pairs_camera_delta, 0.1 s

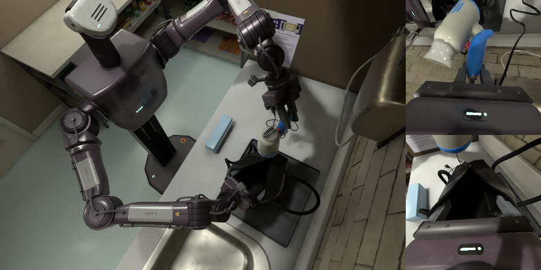R 184 173 838, 67 -31 68, 69 61 -40, 110. L 267 -42 676, 43 80 41, 73 -58 36, 28. Base. Camera 1907, -12 -44 -89

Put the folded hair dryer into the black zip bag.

R: position x=+0 y=+0 z=+0 grip=+1 | L: position x=+0 y=+0 z=-1 rotation rx=-0.2 ry=-0.1 rz=+0.0 grip=-18 | base forward=+0 left=+0 turn_left=+0.0
